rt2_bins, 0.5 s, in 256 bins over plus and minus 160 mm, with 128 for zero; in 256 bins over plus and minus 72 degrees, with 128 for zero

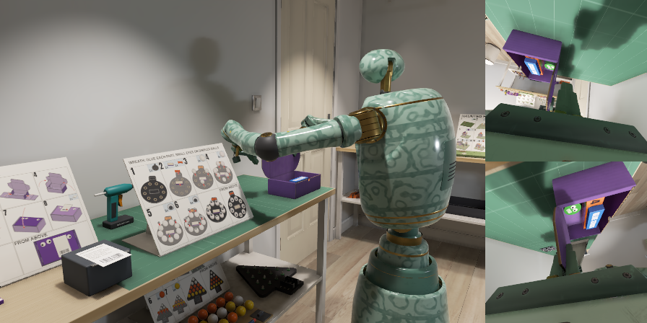R 554 -100 956, 0 76 -64, -100 1 1, 2. L 584 167 957, 0 -73 -69, 100 0 0, 0. Base. Camera -368 1438 1249, 62 -77 -18, -78 -62 -1

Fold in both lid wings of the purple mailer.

0 128 128 128 128 128 128 255 125 119 128 123 128 128 255 128 128 128
